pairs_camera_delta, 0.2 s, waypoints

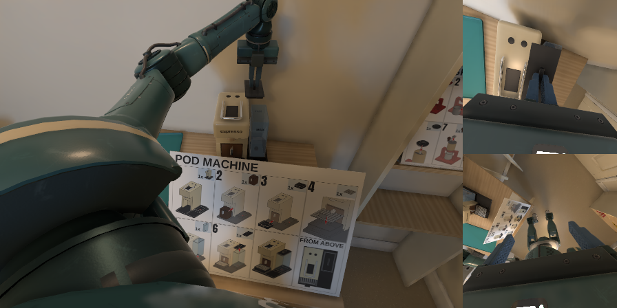R 335 -107 53, 0 75 66, 64 51 -58, 110. L 72 -225 678, 0 61 79, 100 2 -2, 7. Base. Head 50 41. Camera 585, 0 -75 -66

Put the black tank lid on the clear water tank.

R: position x=+0 y=+0 z=+0 rotation rx=+0.0 ry=+0.0 rz=+0.1 | L: position x=+38 y=+16 z=+34 rotation rx=+0.5 ry=+0.0 rz=+0.0 grip=-7
